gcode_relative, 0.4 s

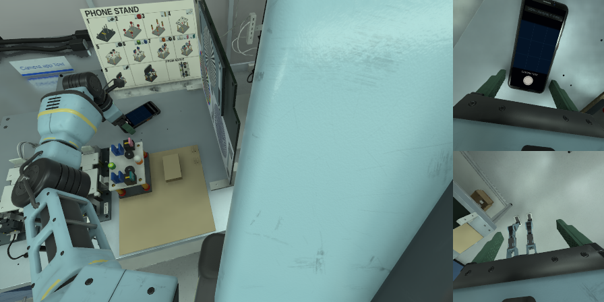R 393 -179 313, 0 0 -100, 0 -100 0, 110. L 575 563 15, 16 -13 -98, -64 -77 0, 90. Base. Camera 144 154 655, 50 3 -87, 12 -99 4

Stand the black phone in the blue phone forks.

T2 G91 G1 X0.0 Y0.0 Z0.0 A0.0 B0.0 C0.0 S59.9
